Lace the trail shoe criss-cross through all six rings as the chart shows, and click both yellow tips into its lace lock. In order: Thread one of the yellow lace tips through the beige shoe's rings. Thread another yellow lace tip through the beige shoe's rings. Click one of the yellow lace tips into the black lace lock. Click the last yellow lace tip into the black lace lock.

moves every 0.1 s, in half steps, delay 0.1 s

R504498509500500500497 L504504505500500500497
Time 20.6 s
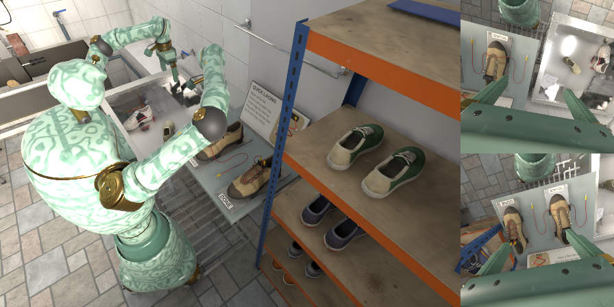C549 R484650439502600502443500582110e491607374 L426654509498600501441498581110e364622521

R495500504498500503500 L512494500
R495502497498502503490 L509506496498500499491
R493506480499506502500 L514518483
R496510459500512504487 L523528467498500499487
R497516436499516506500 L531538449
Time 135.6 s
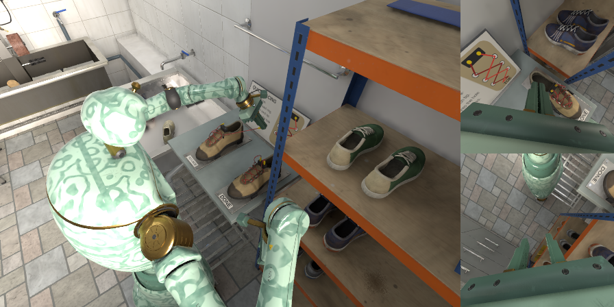C549 R517673308483598502515500599034e502646255 L533673437558580484456514411002e434657475

hold
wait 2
L506502501
L509498500
L510496499
L510496499
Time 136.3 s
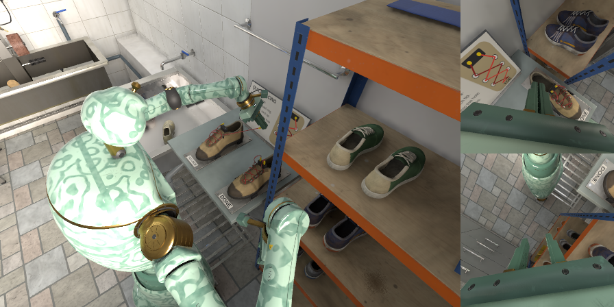C549 R517673308483598502515500599034e502646255 L534673437557580484456514411002e435656474

L512498500
L512498500
L511498497
L511496497
L510496499
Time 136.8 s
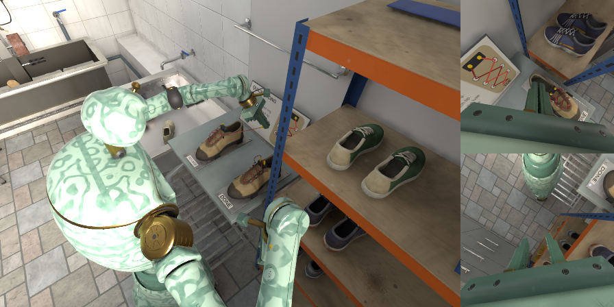C549 R517673308483598502515500599034e502646255 L536671436557580484456514411002e438655473

L510496499
L510498499
L511498497
L511496497
L510496499
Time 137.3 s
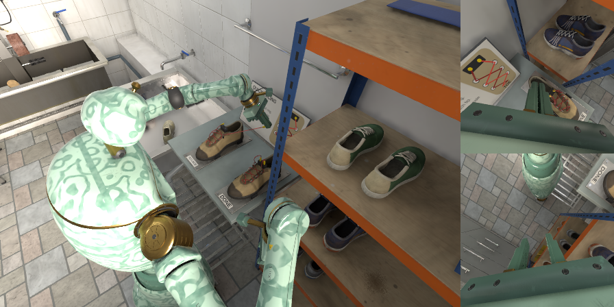C549 R517673308483598502515500599034e502646255 L538669434557580484456514411002e439654471

L511496497
L511496497
R504506514 L499506506
hold
hold
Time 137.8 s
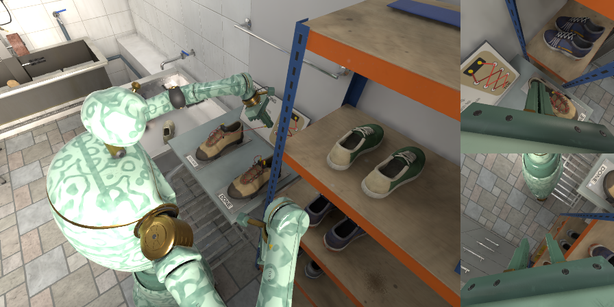C549 R517673308483598502515500599034e502645255 L539668434557580485456515411002e440653471

hold
hold
hold
hold
L501516507498496503500
L494528510498490508500
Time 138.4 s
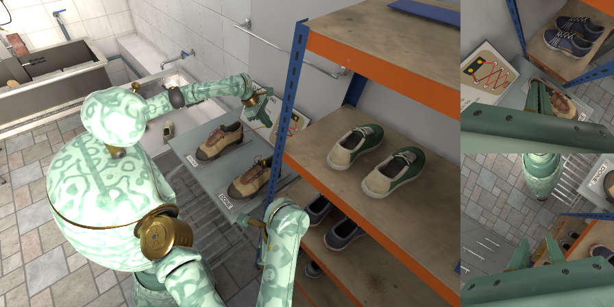C549 R517673308483598502515500599034e501646255 L538670434557581485457514411002e439654471

L484546521497482517500
L474564529496474523500
L468580533496466528500
L463588534494462531500
L460592535494460531500
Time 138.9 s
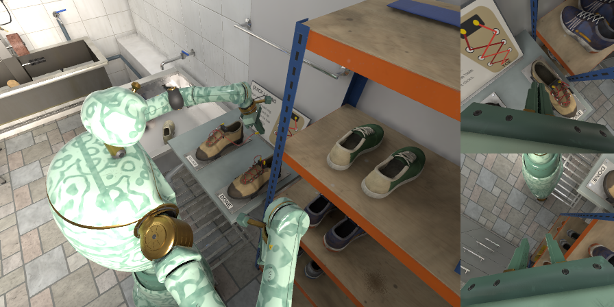C549 R517673308483598502515500599034e501646255 L531685440544590494477505403002e438656472

L461594538496458532500
L465594538495458529500
L472594537495458525500
L480596539497454514500
L491594541500452504500
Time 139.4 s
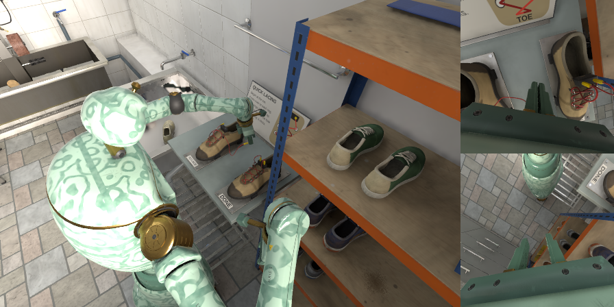C549 R517673308483598502515500599034e501646255 L520712451519598504522499403002e437663471

L498598545503448499500
L505598544504448493500
L509590537506454490500
L511578529505464491500
L509560517501480494500
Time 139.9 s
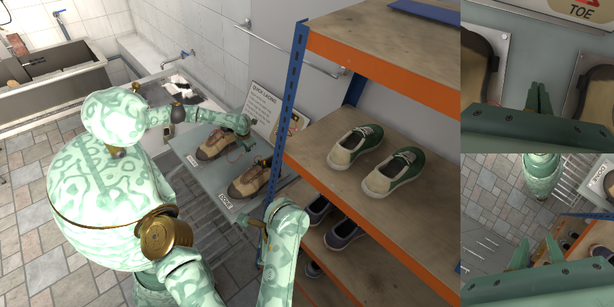C549 R517673308483598502515500599034e501646255 L520736461520597516563500422002e436674467

L508544507
L507530504
L507520504500500500519
L505512503
hold
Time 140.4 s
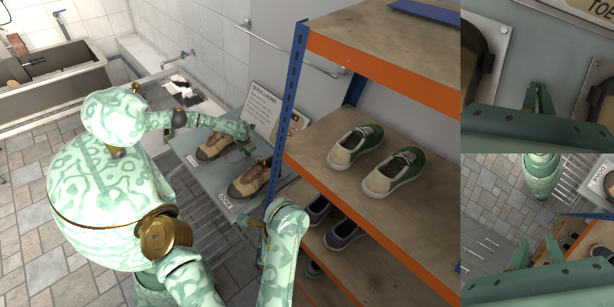C549 R517673308483598502515500599034e501646255 L520742461521596517565499424021e437676465

L505508503
L503506502
L499498497501500498500
L492488493506500494500e500480512
L483490490519500479500
L476494486534500464500
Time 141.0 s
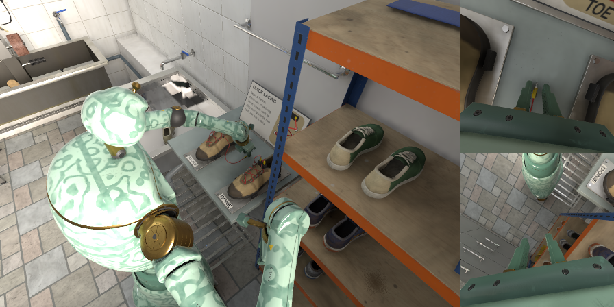C549 R517673308483598502515500599034e501646255 L518740460526594522565500424021e431676471

L472498484538500457500
L475498484537500454500
L482500487529500464500
L491500492521500475500
hold
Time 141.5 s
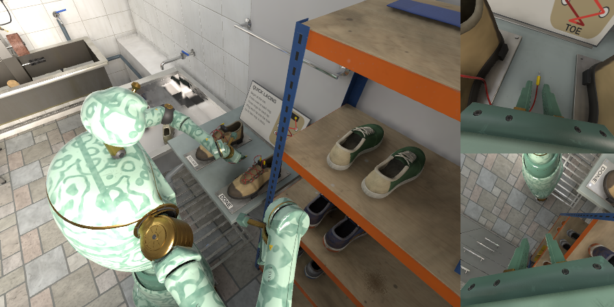C549 R517673308483598502515500599034e501646255 L511737454555570546564500424021e422680475

L503508504502500497500
hold
hold
L502508505
hold
L509510509500498500500
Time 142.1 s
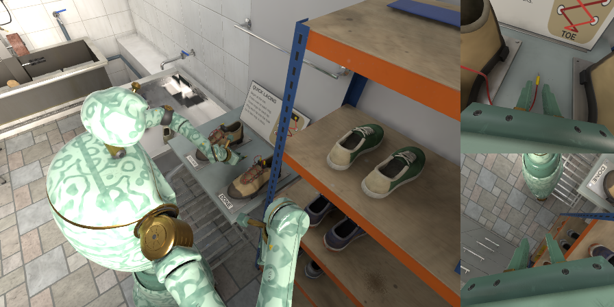C549 R517673308483598502515500599034e502646255 L511737454559565549564500423021e421681475

L519516515
L526522519500498500500
L528528520502498501500
L521528516
L510524510
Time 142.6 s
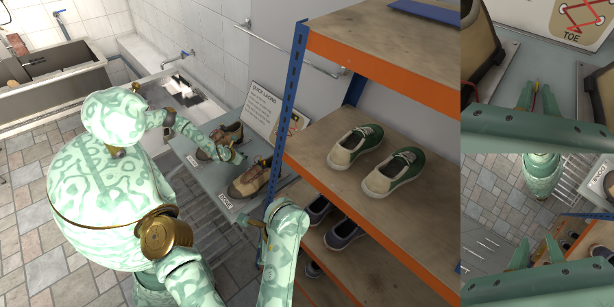C549 R517673308483598502515500599034e502646255 L516741457558564551566501425021e425682472

L505518507
hold
hold
L503508504500498500479
hold
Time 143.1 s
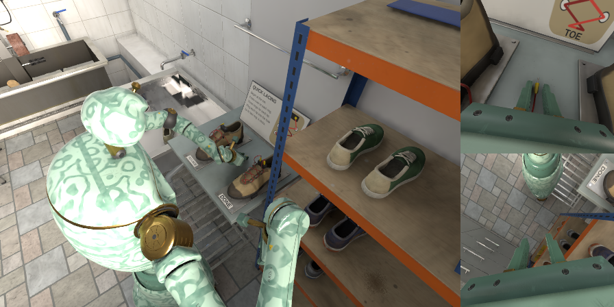C549 R517673308483598502515500599034e501646255 L516743458557564551566501425007e425683471

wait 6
L502508505
L500508504
hold
hold
hold
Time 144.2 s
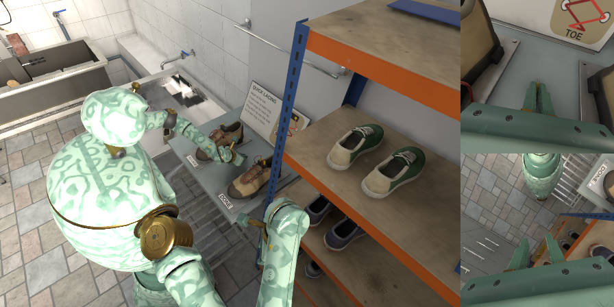C549 R517673308483598502515500599034e501646255 L516743458557564551566501425007e425683471

L504498505495500504500
L504486505491500509500
L502466505485498515500
L499452506479494521500
L493442508475480520500
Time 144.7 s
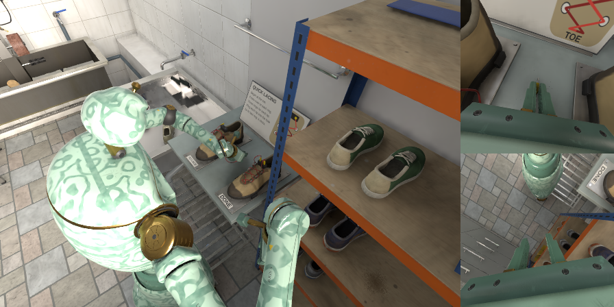C549 R517673308483598502515500599034e501646255 L516734458550574545567499426007e425677475

L488438509473464519500
L482436511471448518500
L477438512471434516500e565448470
L476442514470430513500
L477444517467432509500
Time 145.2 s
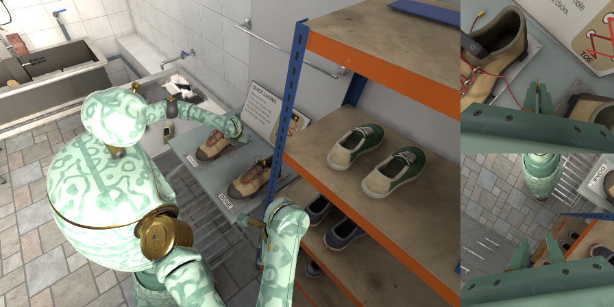C549 R517673308483598502515500599034e502646255 L510717460521589540592495462007e430670475

L478450515466432504500
L480458516466434499500
L483464518465434492500
L484472521466434488500
L484478521464434482500
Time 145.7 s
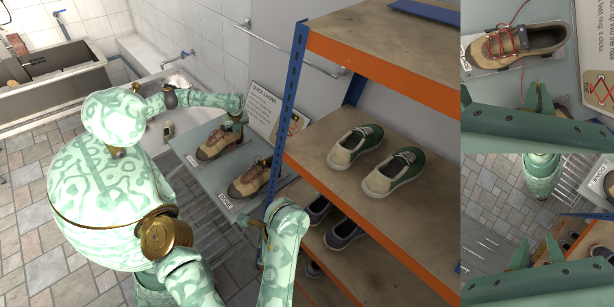C549 R517673308483598502515500599034e501646255 L503703464505599515594490532007e428659480

L486482522466436479500
L486484522464436478500
L488486521465438476500
L490488522470438476500
L487494523474436476500
